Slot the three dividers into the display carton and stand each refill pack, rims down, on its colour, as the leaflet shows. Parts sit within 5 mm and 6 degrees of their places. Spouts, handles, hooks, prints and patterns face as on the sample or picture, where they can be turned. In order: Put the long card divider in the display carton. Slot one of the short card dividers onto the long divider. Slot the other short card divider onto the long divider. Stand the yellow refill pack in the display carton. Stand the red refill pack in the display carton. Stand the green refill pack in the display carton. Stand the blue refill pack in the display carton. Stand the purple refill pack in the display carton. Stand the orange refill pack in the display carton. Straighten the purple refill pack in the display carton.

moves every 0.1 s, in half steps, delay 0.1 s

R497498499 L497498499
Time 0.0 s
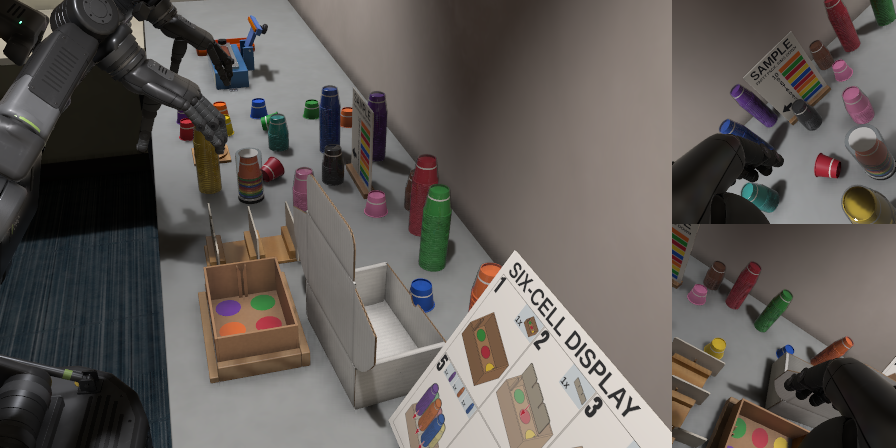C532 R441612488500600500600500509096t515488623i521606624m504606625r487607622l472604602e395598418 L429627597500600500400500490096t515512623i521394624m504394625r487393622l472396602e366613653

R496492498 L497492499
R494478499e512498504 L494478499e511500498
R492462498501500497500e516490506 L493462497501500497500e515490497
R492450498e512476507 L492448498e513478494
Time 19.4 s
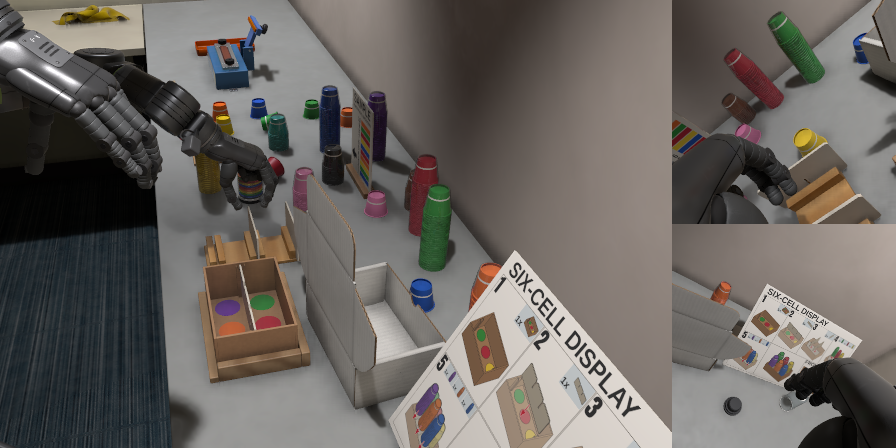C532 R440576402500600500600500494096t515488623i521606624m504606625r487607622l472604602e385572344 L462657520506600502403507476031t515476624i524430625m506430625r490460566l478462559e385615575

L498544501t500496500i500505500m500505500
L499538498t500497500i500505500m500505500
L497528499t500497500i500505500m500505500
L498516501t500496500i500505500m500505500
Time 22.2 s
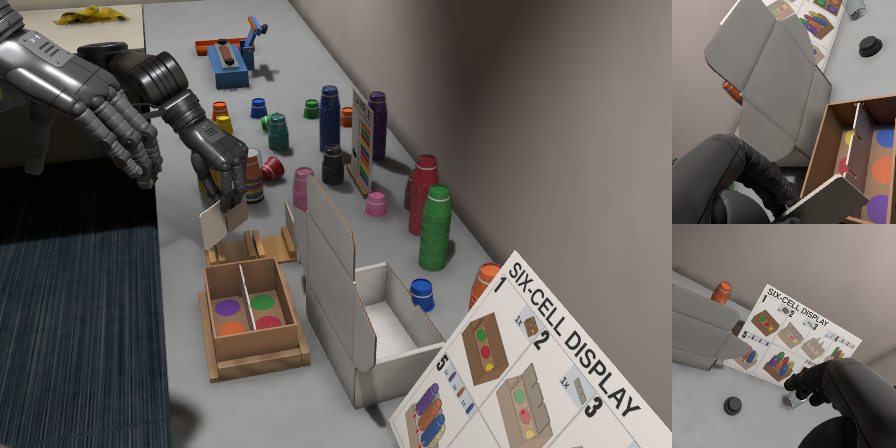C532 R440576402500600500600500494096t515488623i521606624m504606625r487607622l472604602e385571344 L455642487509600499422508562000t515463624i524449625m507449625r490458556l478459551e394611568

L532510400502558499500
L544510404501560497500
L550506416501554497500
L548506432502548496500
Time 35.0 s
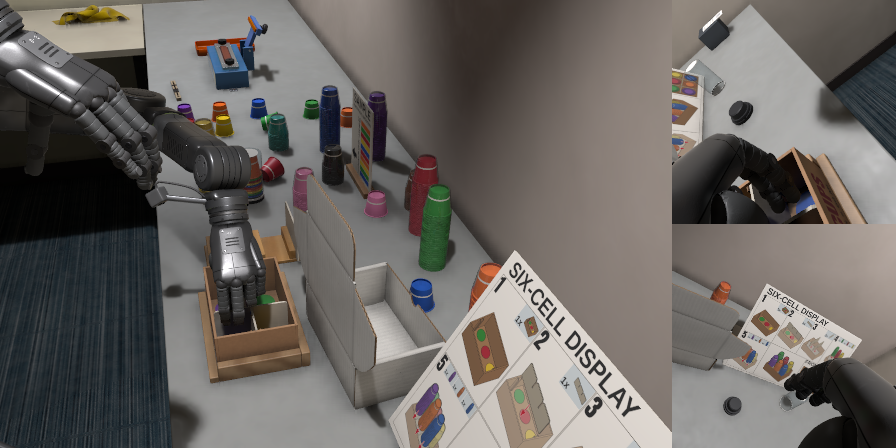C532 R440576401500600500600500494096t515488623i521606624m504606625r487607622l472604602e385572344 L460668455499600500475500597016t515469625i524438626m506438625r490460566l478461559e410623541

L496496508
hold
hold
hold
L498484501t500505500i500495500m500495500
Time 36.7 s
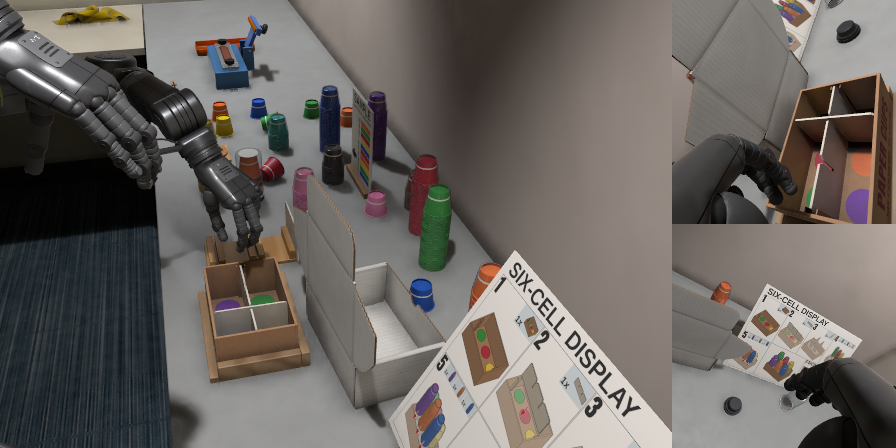C532 R440576401500600500600500494096t515488623i521606624m504606625r487607622l472604602e385572344 L458657491504600499417504555032t515476625i524430626m506430625r490460566l478461559e392616569

L532496584502444499500
L541496580501446497500
L546496577501446497500
L551496574499446498500e507494496
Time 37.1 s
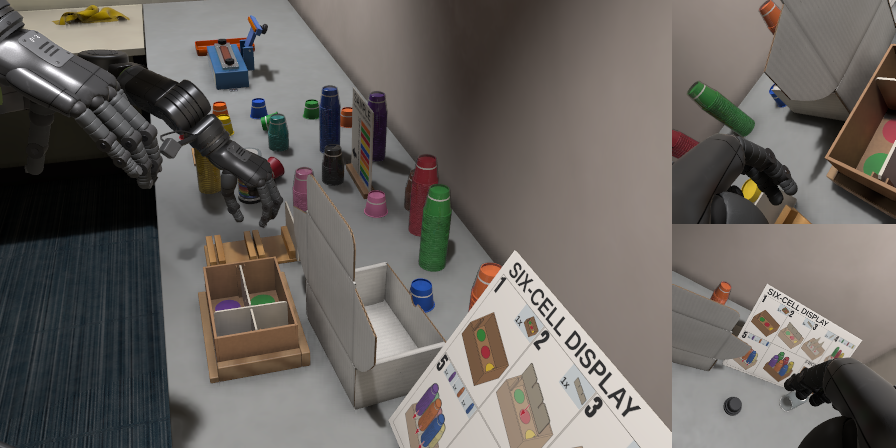C532 R440576401500600500600500494096t515488623i521606624m504606625r487607622l472604602e385572344 L467656510505600500401505516032t515476625i524430626m506430625r490460566l478461559e387615573

L554498567499448498500
L553496558501454497500
L546496544501462497500
L533496528501472497500
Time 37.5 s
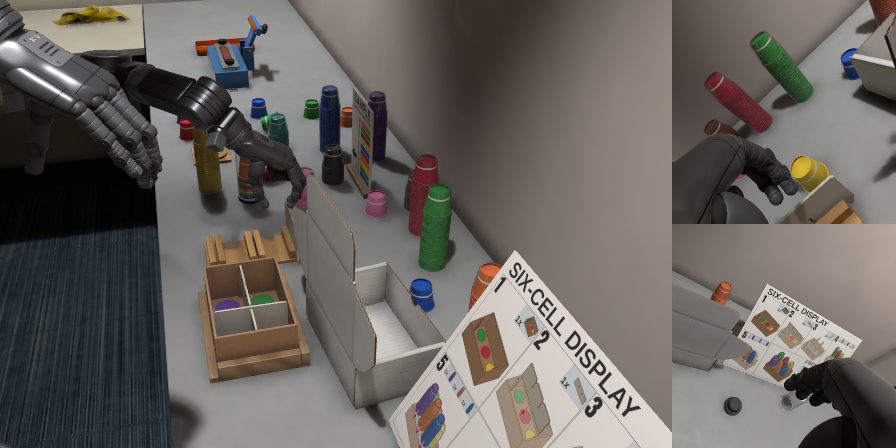C532 R440576402500600500600500494096t515488623i521606624m504606625r487607622l472604602e385572344 L476656521506600501401506487032t515476625i524430626m506430625r490460566l478461559e389615571

L520498520501480497500
L508498509
hold
L497498499500500500500
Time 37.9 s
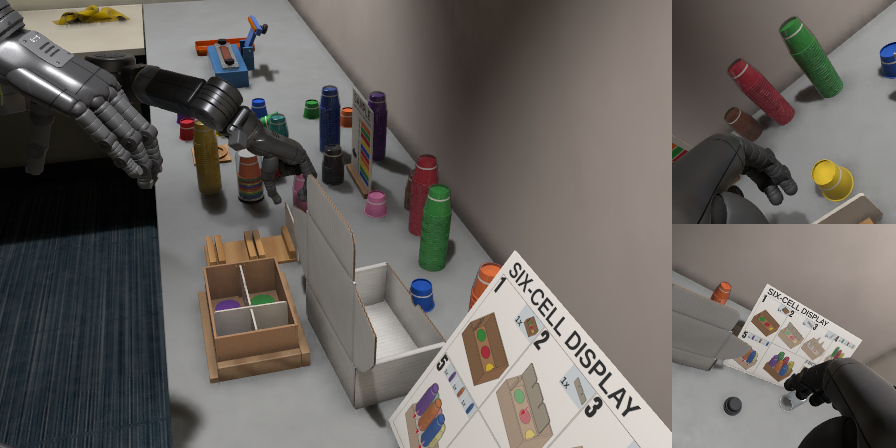C532 R440576402500600500600500494096t515488623i521606624m504606625r487607622l472604602e385572344 L480656525507600502403507475032t515476625i524430626m506430625r490460566l478461559e392615569

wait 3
L499496498
hold
hold
L501514497t500493500i500506500m500505500
L501532497
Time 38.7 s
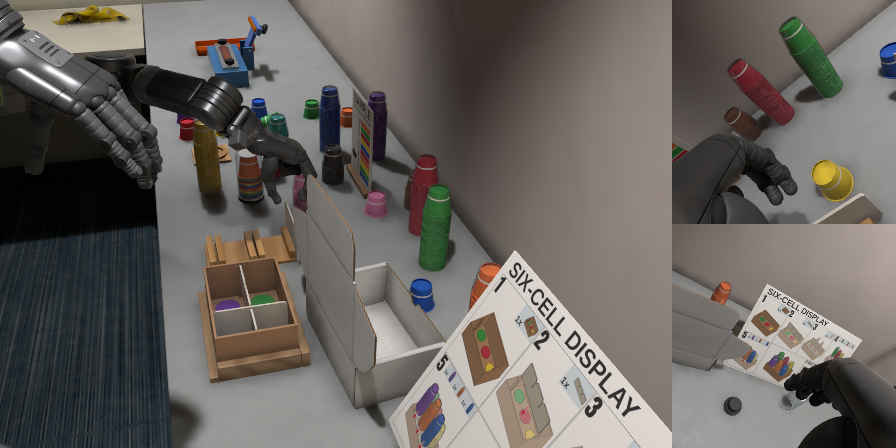C532 R440576402500600500600500494096t515488623i521606624m504606625r487607622l472604602e385572344 L480657524507600502403507475029t515475625i524431626m506431625r490460566l478461559e392615569

L501546497500502500500t500494500i500506500m500505500
L499544498t500495500i500506500m500505500
L499536498t500495500i500506500m500505500
L497526499t500495500i500506500m500505500
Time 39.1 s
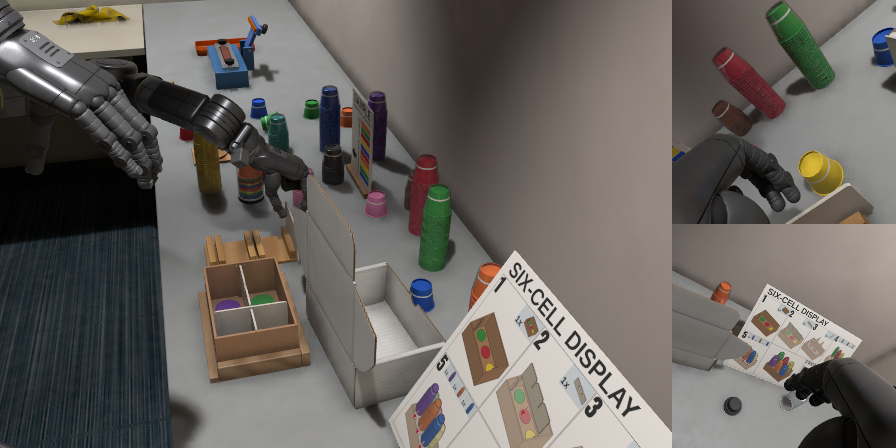C532 R440576402500600500600500494096t515488623i521606624m504606625r487607622l472604602e385572344 L481665524506600502403507476015t515468625i524438626m506437625r490460566l478461559e392618568

L497516499t500495500i500506500m500505500
L497508499t500495500i500506500m500505500
Lt500495500i500507500m500505500
Lt500494500m500505500
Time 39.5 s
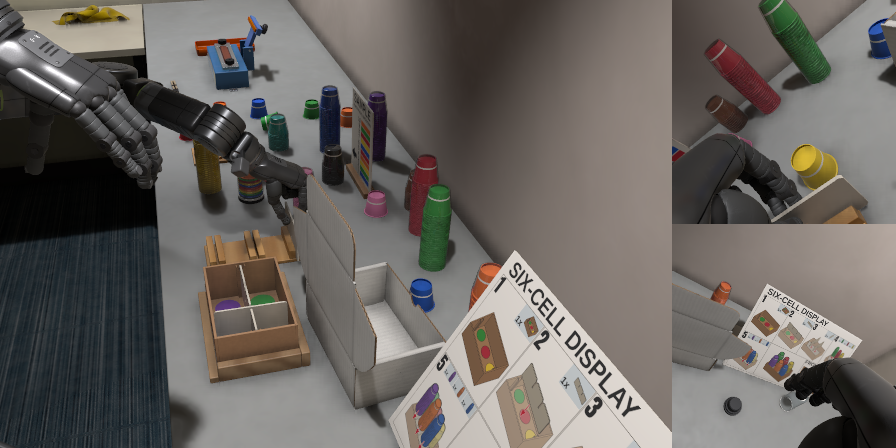C532 R440576402500600500600500494096t515488623i521606624m504606625r487607622l472604602e385572344 L481668524507600502403507476002t515462625i524446626m506444625r490460566l478461559e391620568

Lt500499499i499502499m500505500
Lt500494498i499505498m500501499
Lt501489496i498507498m500502498r500499498l501499498
Lt502484494i498508497m500503497r500500497
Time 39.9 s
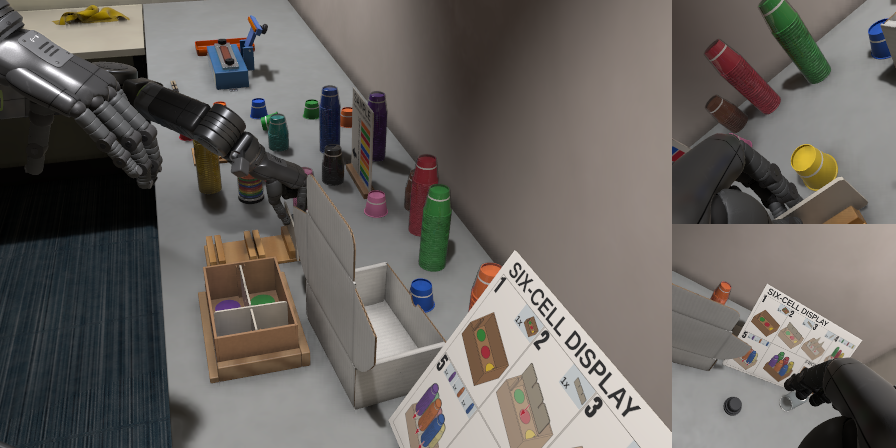C532 R440576402500600500600500494096t515488623i521606624m504606625r487607622l472604602e385572344 L481668524507600502403507476000t515461625i524447626m506446625r490460565l479461559e392620568

Lt501486495r500500497l501500497
L497494499r500500497l500500498
L497488499r500500497l500500498
L499474498r500500497l500500498e504484502
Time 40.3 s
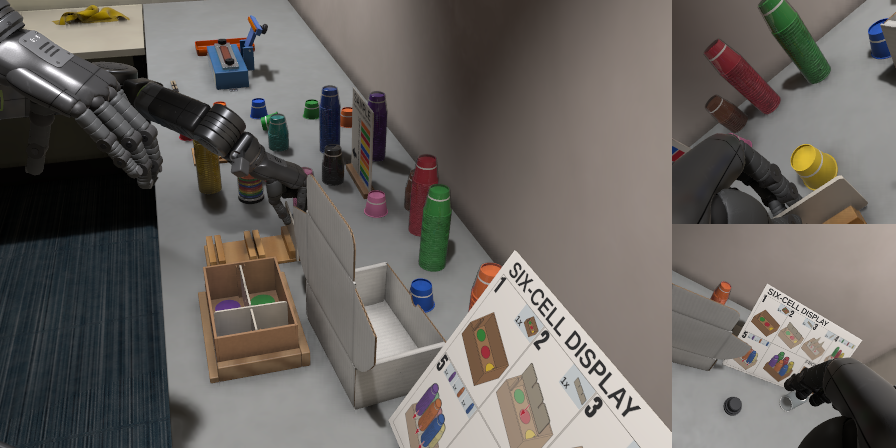C532 R440576402500600500600500494096t515488623i521606624m504606625r487607622l472604602e385572344 L480668524507600502403507476000t515460624i524447626m506446625r490460561l479460556e391620568

L499460498500504500500
L496444498502512499500r500499497l500499498
L494432494502526499500
L486420486502540499500l500499498
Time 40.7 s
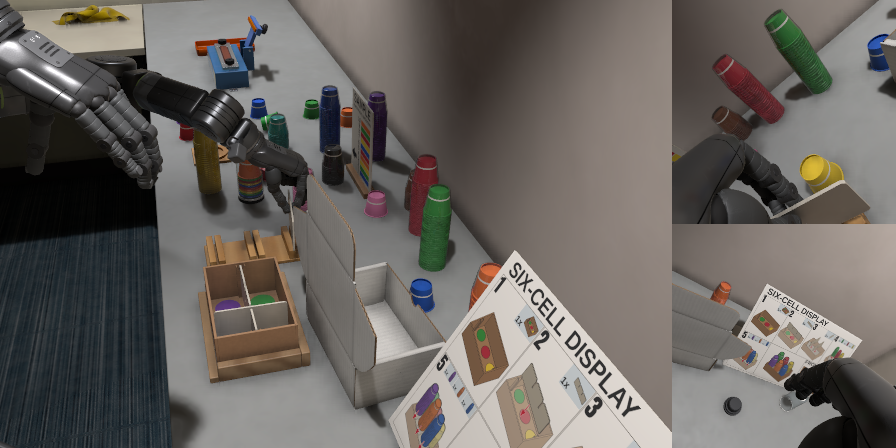C532 R440576401500600500600500494096t515488623i521606624m504606625r487607622l472604602e385572344 L480660524507600502402507481000t515460624i524448626m506445625r490459559l479460553e392617569

L475414473502550499500m499505498r499499498l500499498
L460420454502554499500
L448438441503554498500
L441462429503554498500t503488496r500498499
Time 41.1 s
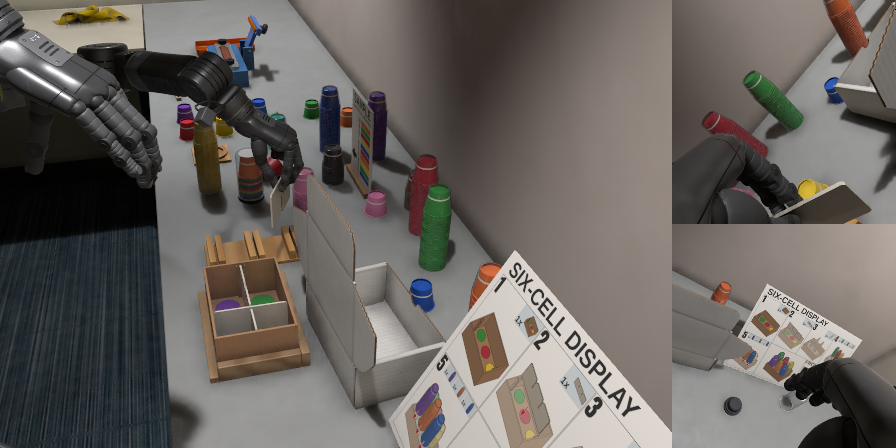C532 R440576402500600500600500494096t515488623i521606624m504606625r487607622l472604602e385572344 L474643516508600501402508519000t514460624i524448626m506445625r490458556l478459551e388611573

L435480423502556499500e491490508
L434494419502556499500
L434504419502556499500
L441510414502556499500
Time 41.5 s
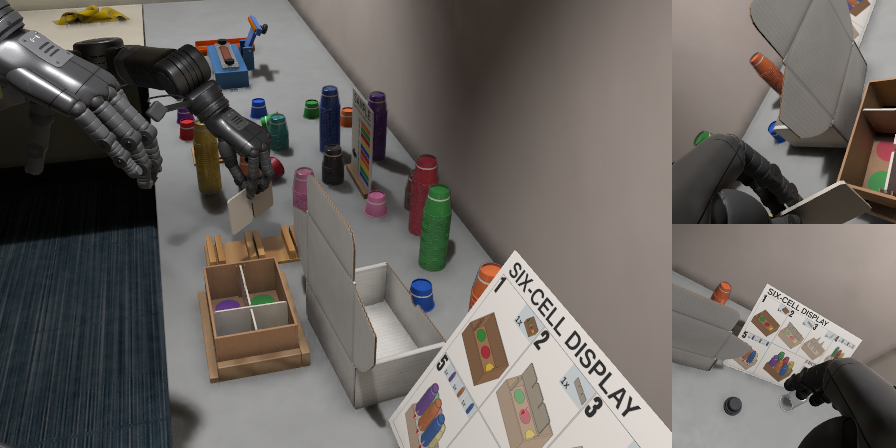C532 R440576402500600500600500494096t515488623i521606624m504606625r487607622l472604602e385572344 L463641502510600500414509550000t515460624i524448626m506445625r490457556l478459551e387609574

L453510411502554499500
L476510406502554499500
L505510406502554499500
L532508419502550499500
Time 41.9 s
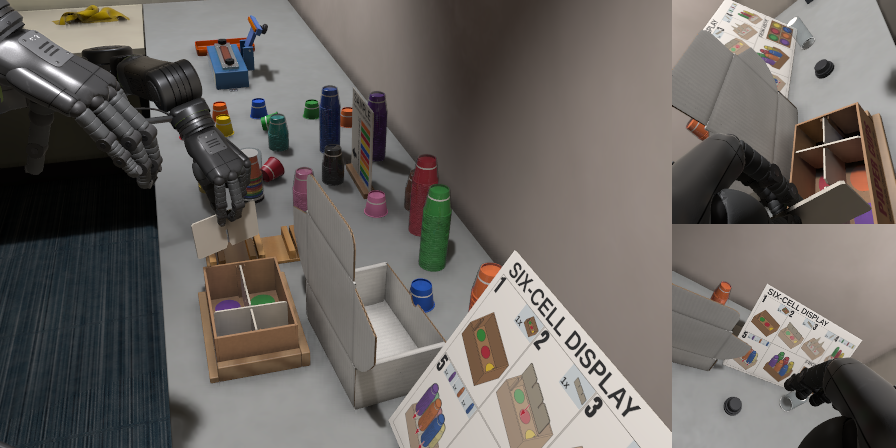C532 R440576402500600500600500494096t515488623i521606624m504606625r487607622l472604602e385572344 L456644482510599497443508581000t515460624i524448626m506445625r490457556l478459551e395613567

L548504442502544499500
L546500465502534499500
L536498481499524498500
L521498491499514498500e514496478
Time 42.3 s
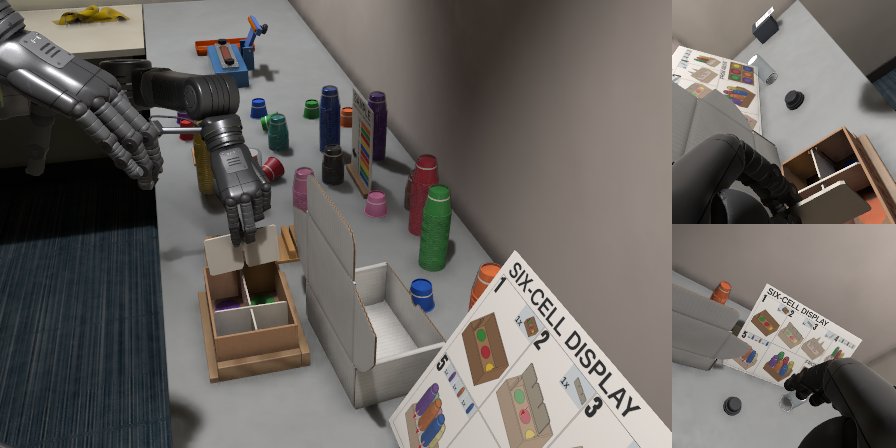C532 R440576401500600500600500494096t515488623i521606624m504606625r487607622l472604602e385572344 L465645473509600496464507593000t515460624i524448626m506445625r490457556l478459551e404614555

hold
hold
hold
hold
hold
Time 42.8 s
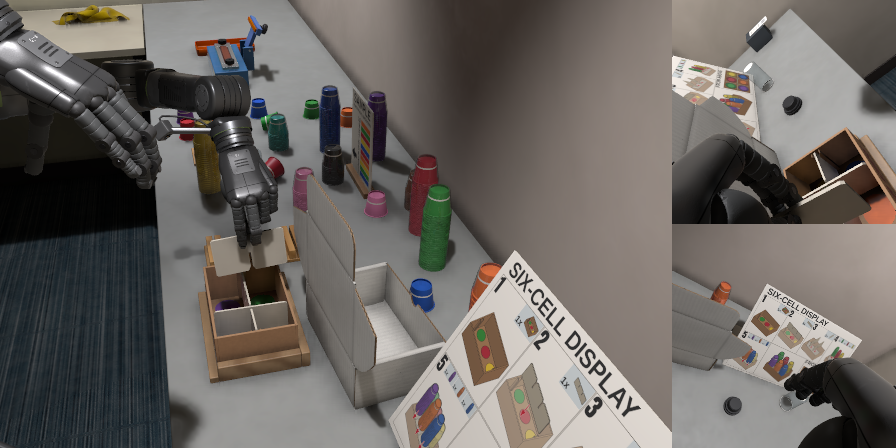C532 R440576401500600500600500494096t515488623i521606624m504606625r487607622l472604602e385572344 L466645473509599495467508594000t515460624i524448626m506445625r490457556l478459551e405613554

hold
hold
L498498501
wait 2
L488508501
L480518499
L480524499502500499500
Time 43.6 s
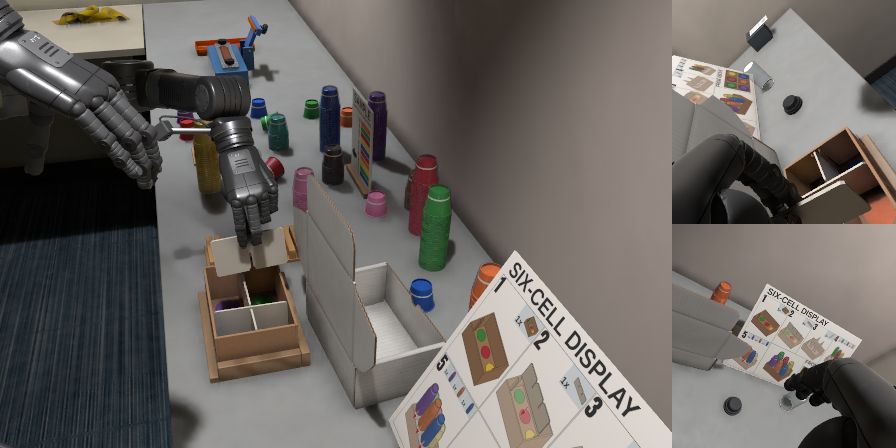C532 R440576401500600500600500494096t515488623i521606624m504606625r487607622l472604602e385571344 L465646473509599495467508594000t515460624i524448626m506445625r490457556l478459551e404614555

L488522501
L496518501
L496516501
L493510497
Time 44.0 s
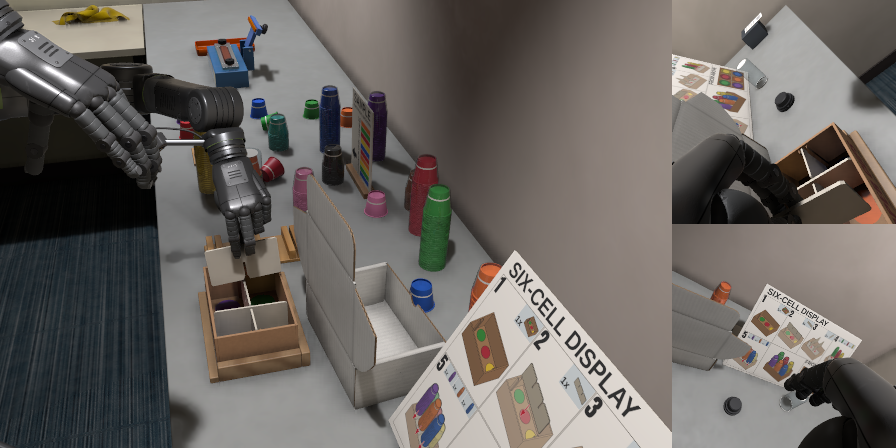C532 R440576401500600500600500494096t515488623i521606624m504606625r487607622l472604602e385571344 L463651473510599496467507594000t515460624i524448626m506445625r490457556l478459551e403616556

L491506497
L494502499498500504500
L501502502497498509500
L507504503498500511500
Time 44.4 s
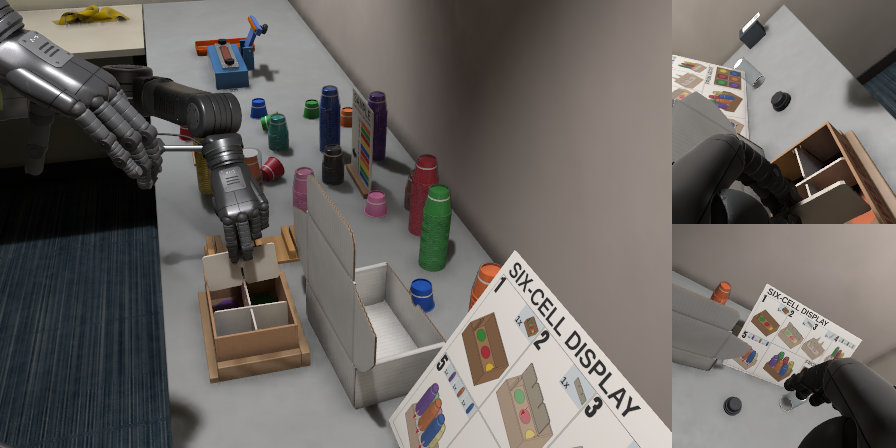C532 R440576401500600500600500494096t515488623i521606624m504606625r487607622l472604602e385571344 L462652473508600495467507594000t515460624i524448626m506445625r490457556l478459551e403617556

L507504503498500508500
L504506502499500506500
L503506501
L500510500
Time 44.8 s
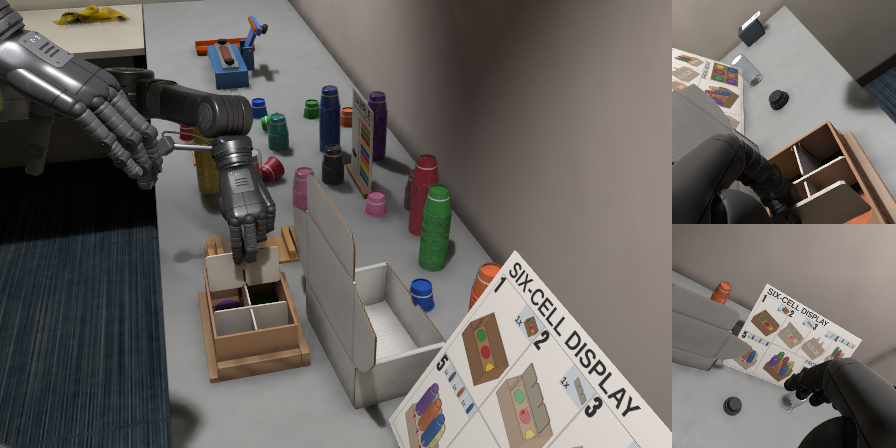C532 R440576401500600500600500494096t515488623i521606624m504606625r487607622l472604602e385572344 L464654473502600494466507594000t515460624i524448626m506445625r490457556l478459551e404618555

L498512501
L498510501
hold
hold
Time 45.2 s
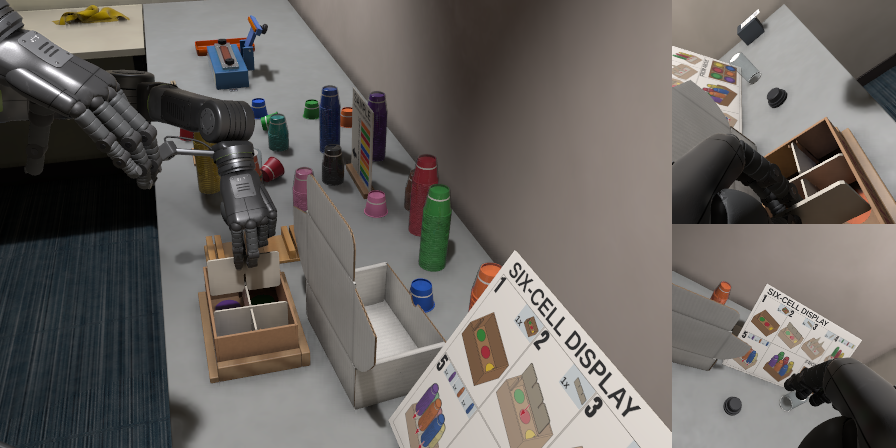C532 R440576401500600500600500494096t515488623i521606624m504606625r487607622l472604602e385571344 L464656473502600494466507594000t515460624i524448626m506445625r490457556l478459551e403619554

hold
L497508499500498500500
L497518499
L498528501500498500500
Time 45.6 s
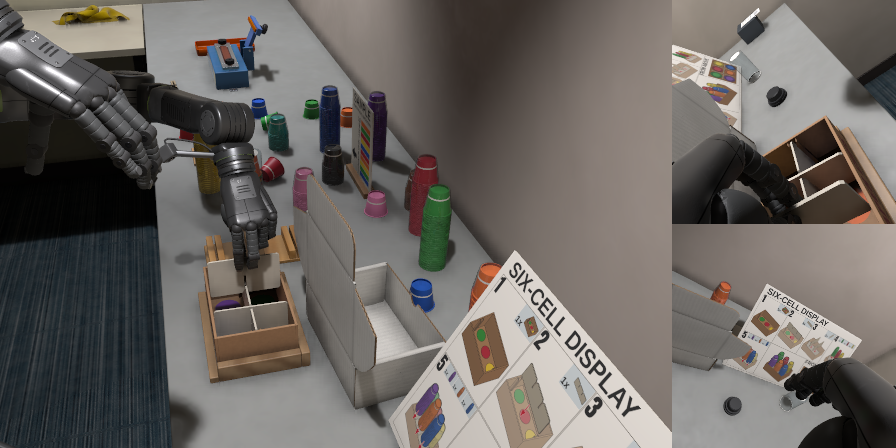C532 R440576401500600500600500494096t515488623i521606624m504606625r487607622l472604602e385571344 L464657473502600494465507594000t515460624i524448626m506445625r490457556l478459551e403619554

L498530501
L498528501
L498522501
L498512501
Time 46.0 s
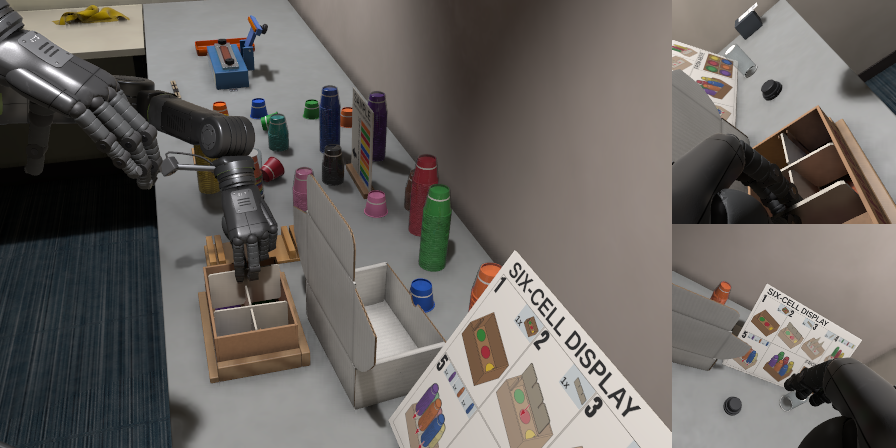C532 R440576401500600500600500494096t515488623i521606624m504606625r487607622l472604602e385572344 L464663473502600494465507593000t515460624i524448626m506445625r490457556l478459551e403622554

hold
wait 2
L498496501t501494498i499504499m500503499
L498492501t500501500i500501500m500501500
L499484498i500499500m500499500
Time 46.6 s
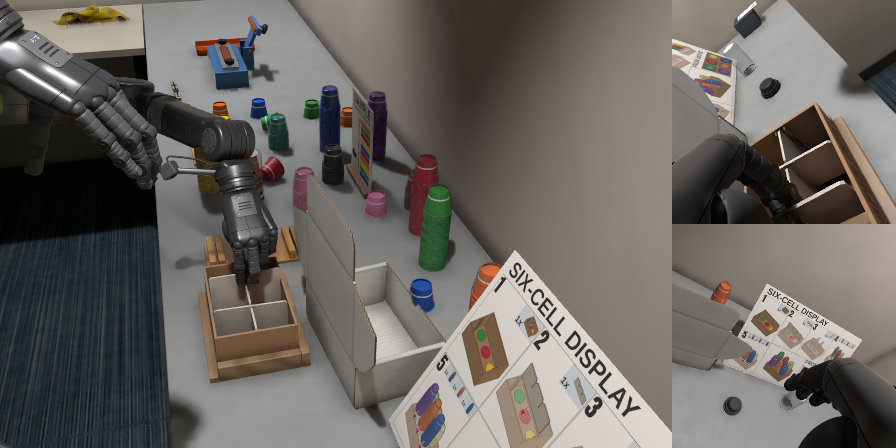C532 R440576401500600500600500494096t515488623i521606624m504606625r487607622l472604602e385572344 L464664473502600494465506593000t515461625i524447626m506445625r490457556l478459551e402622554

L499476498t500501500i500498500m500498500
L499472496503504501500t500501500i500497500m500497500
L500474493506510501500t500502500i500497500m500497500
L502482484509518503500t500503500i500496500r500501501l500501501
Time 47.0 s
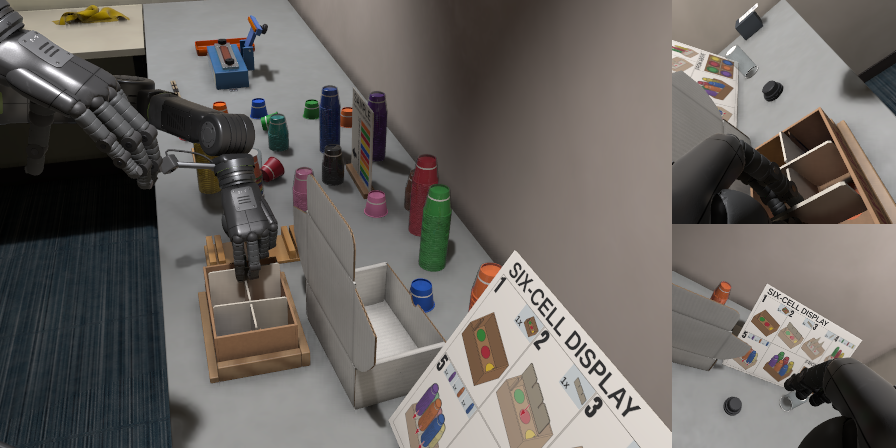C532 R440576401500600500600500494096t515488623i521606624m504606625r487607622l472604602e385571344 L464661473502600494465506594003t514462625i524445626m506443625r490457556l478459551e403621554

L502492482511520502500m501500500r500502504l500500503e527482465
L501502487508514502500t501501500r500501503l500501503
L499508496i499499499r500501506l501503504
L498514501i499500499l501501505
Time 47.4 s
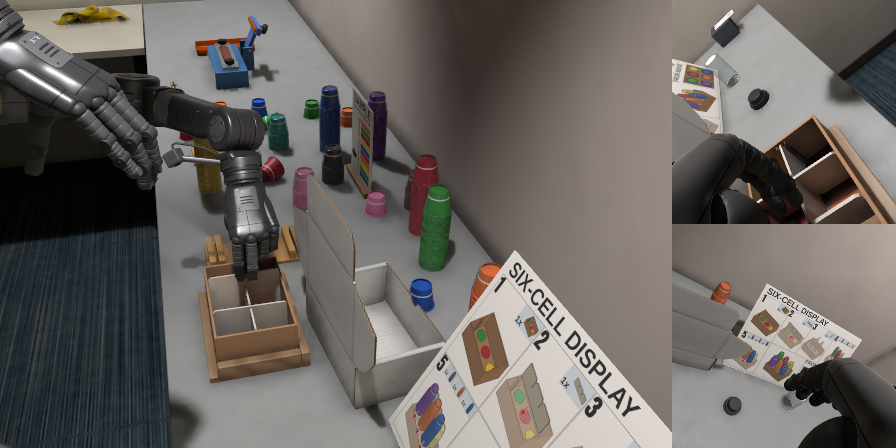C532 R440576401500600500600500494096t515488623i521606624m504606625r487607622l472604602e385572344 L465659470500600501476499597008t515465625i524442626m507442625r490458559l478460554e407618548

L497518502r500500504l501500504
L497524502r500500502l500500502
L498524501500498500500r500500502l500500501
L500522500r500501501
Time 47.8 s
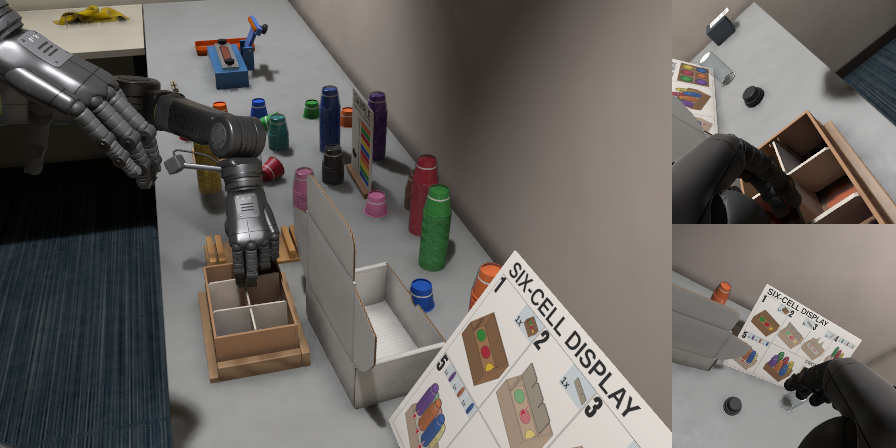C532 R439576401500600500600500494096t515488623i521606624m504606625r487607622l472604602e385572344 L464662470500600501476499597008t515465625i523442625m507442625r490459564l479461558e407620548

L498516501
L498508501t500501500
hold
L498500501
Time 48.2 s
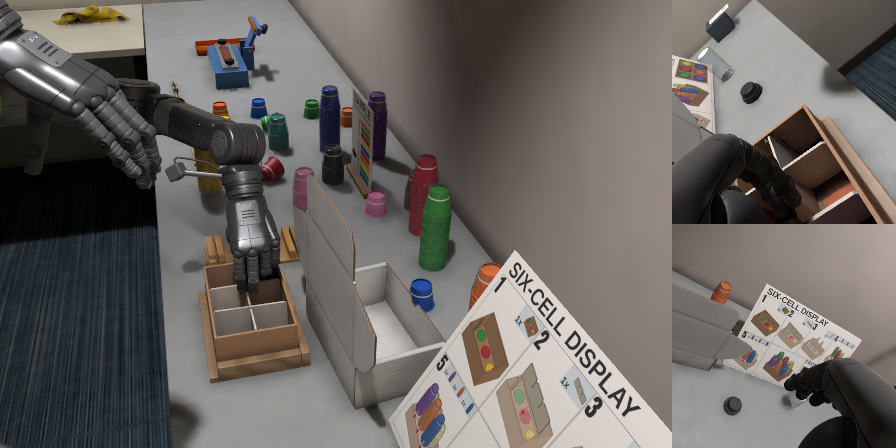C532 R439576401500600500600500494096t515488623i521606624m504606625r487607622l472604602e385572344 L465665470500600501475499597006t515463624i523442625m507442625r490460565l478461559e407621548

L498496501t500503501
L497494499t500504501
hold
hold
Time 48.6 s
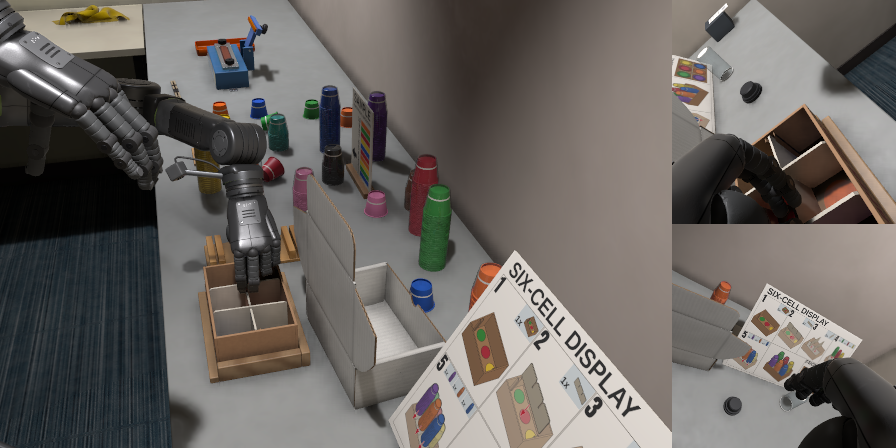C532 R440577401500600500600500494096t515488623i521606624m504606625r487607622l472604602e385572344 L465665470500600501475499597007t515464624i523442625m507442625r490460565l478461559e407621548

hold
hold
Lt500499500
L498490501t500505500i500494500m500494500r500500501
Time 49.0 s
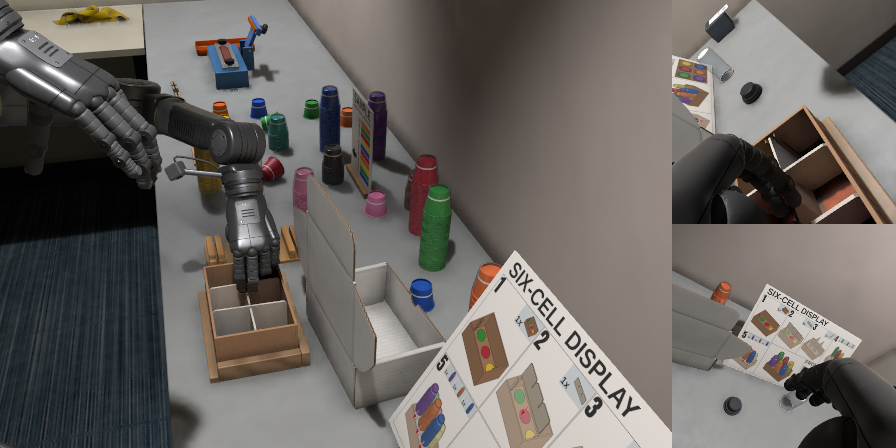C532 R440576401500600500600500494096t515488623i521606624m504606625r487607622l472604602e385572344 L465665470500600501475499597009t515466625i523442625m507442625r490460565l478461559e407621548

L498474501t500510500i500489500m500488500
L493456512500498500500t500515500i500484500m500484500
L481446529500492500500t500517500i500483500m500483500
L465448559500486500500t500518500i500483500m500483500l500500501
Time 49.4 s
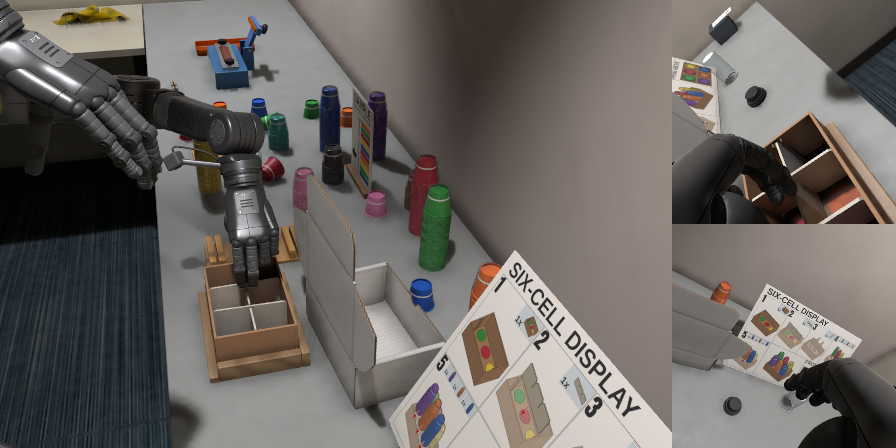C532 R440576401500600500600500494096t515488623i521606624m504606625r487607622l472604602e385572344 L463658472500600501473499596041t515481625i524425625m507425625r490460566l478461559e406618551

L448454588500480500500t500513500i500488500m500488500e440472590
L438464609500478500500
L433470616500476500500
L432474615500476500500
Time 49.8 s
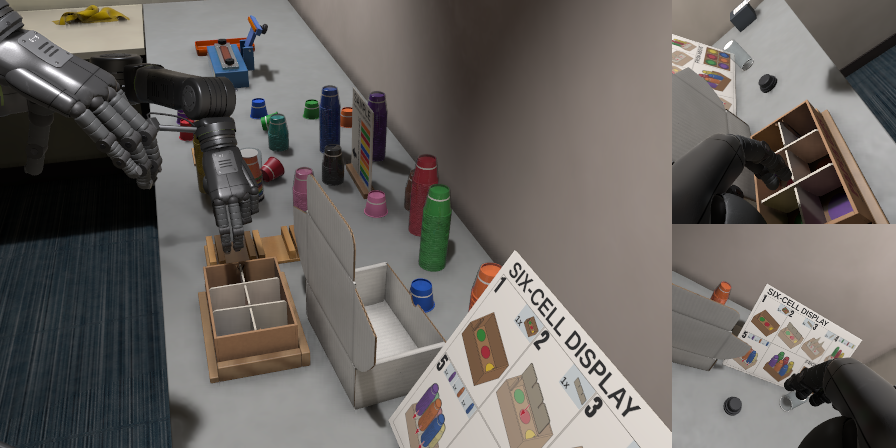C532 R439576402500600500600500494096t515488623i521606624m504606625r487607622l472604602e385572344 L452650492501600501460500592065t515493625i524413625m507413625r490460566l478461560e392613570

L430476616501474502500
L433476616499476503500
L439476618499476503500
L445476620500476500500
